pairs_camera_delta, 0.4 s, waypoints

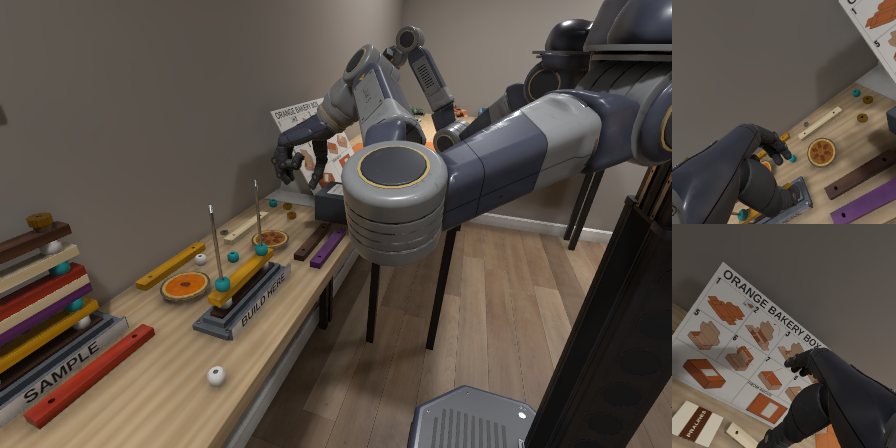R 77 -356 1077, -10 86 50, -91 -28 31, 96, tips 15 -12 123, 21 106 124, 4 106 125, -13 107 122, -28 104 102. L -69 -88 677, -12 87 48, 93 27 -26, 35, tips 15 -21 124, 24 -72 125, 6 -72 125, -10 -40 66, -21 -39 59. Base. Camera 412, 2 -90 -44

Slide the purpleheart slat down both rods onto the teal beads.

R: position x=+0 y=+0 z=+0 thumb thumb_x=+0 thumb_y=+0 thumb_z=+0 index index_x=+0 index_y=+0 index_z=+0 middle middle_x=+0 middle_y=+0 middle_z=+0 ring ring_x=+0 ring_y=+0 ring_z=+0 | L: position x=+63 y=+97 z=+116 rotation rx=+0.0 ry=+0.2 rz=-0.1 grip=+1 thumb thumb_x=+0 thumb_y=+1 thumb_z=+0 index index_x=+0 index_y=-1 index_z=+0 middle middle_x=+0 middle_y=+0 middle_z=+0 ring ring_x=+0 ring_y=+0 ring_z=+0 little little_x=+0 little_y=+0 little_z=+0 | base forward=+0 left=+0 turn_left=+0.0
